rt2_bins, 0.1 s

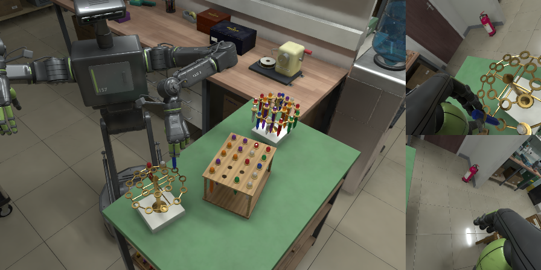R 397 -299 414, -1 1 -100, 100 0 -1, 96, tips 15 -12 123, 21 106 124, 4 106 125, -13 107 122, -28 104 102. L 516 179 259, 0 0 -100, -100 1 0, 10, tips 15 -33 124, 24 -59 125, 7 -58 126, -10 -42 59, -22 -41 53. Base. Camera 1297 84 1067, -71 18 -68, 25 97 0

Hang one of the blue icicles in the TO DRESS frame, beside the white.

0 128 128 128 128 128 128 0 128 128 128 128 128 128 128 128 128 128 128 128 128 128 128 128 128 125 128 128 128 255 128 128 128 128 128 128 128 128 128 128 128 128 128 128 128 128 128 128
